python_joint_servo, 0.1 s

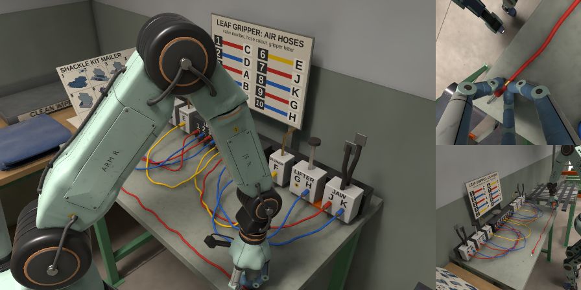R joints 24 27 128 -1 26 -32, 299 -158 17, -13 0 -99, 98 14 -13, 5, tips 0 -17 145, 4 5 144, -7 5 143. Torso joints 290. Base. Camera -113 -495 752, 58 60 -54, 72 -70 0
arm.servo_j([0.422, 0.466, 2.233, -0.009, 0.447, -0.559])
arm.gripper.move(0.005)
arm.move_thumb(0.000, -0.017, 0.145)
arm.move_index(0.004, 0.005, 0.144)
arm.move_middle(-0.007, 0.005, 0.143)
torso.move(0.290)
base.move(0.000, 0.000, 0.000)

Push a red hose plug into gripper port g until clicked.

arm.servo_j([0.402, 0.368, 2.253, -0.024, 0.471, -0.608])
arm.gripper.move(0.000)
arm.move_thumb(0.000, -0.002, 0.138)
arm.move_index(-0.012, -0.006, 0.132)
arm.move_middle(0.006, -0.003, 0.134)
